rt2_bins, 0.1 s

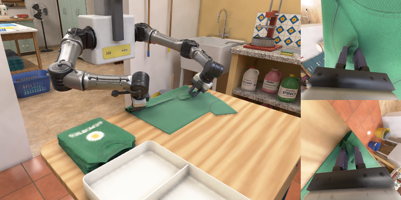R 509 -208 29, -46 26 -85, -73 42 53, 21. L 585 133 30, -52 -9 -85, 84 15 -53, 22. Base. Camera 1205 -800 482, -65 64 -42, 69 72 1

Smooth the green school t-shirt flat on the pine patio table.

0 128 128 128 128 128 128 189 128 128 128 128 128 128 189 128 128 128
